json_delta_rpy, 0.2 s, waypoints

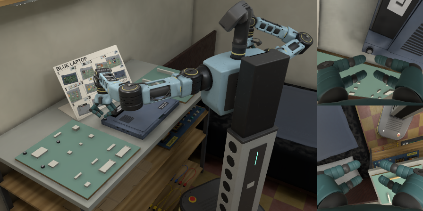R 301 -284 1036, 0 -1 -100, -25 97 -1, 34, tips 19 -25 110, 19 25 109, -19 25 109, -19 -25 110. L 347 556 871, -16 14 -98, -63 -78 -1, 15, tips 19 16 109, 19 -15 109, -19 -15 109, -19 15 109. Base. Camera -903 910 1740, 75 -40 -53, -47 -88 0

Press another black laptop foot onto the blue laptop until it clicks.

{"right": {"position": {"x": 0.0, "y": 0.0, "z": -0.1}, "thumb": {"thumb_x": 0.0, "thumb_y": 0.2, "thumb_z": -0.1}, "index": {"index_x": 0.0, "index_y": 0.8, "index_z": 0.1}, "middle": {"middle_x": 0.0, "middle_y": 0.8, "middle_z": 0.1}, "ring": {"ring_x": 0.0, "ring_y": 0.1, "ring_z": -0.1}}, "left": {"position": {"x": -0.6, "y": -0.2, "z": 0.1}, "thumb": {"thumb_x": 0.0, "thumb_y": 0.7, "thumb_z": -0.6}, "index": {"index_x": 0.0, "index_y": 0.1, "index_z": 0.1}, "middle": {"middle_x": 0.0, "middle_y": 0.5, "middle_z": -0.7}, "ring": {"ring_x": 0.0, "ring_y": 0.3, "ring_z": 0.2}}}
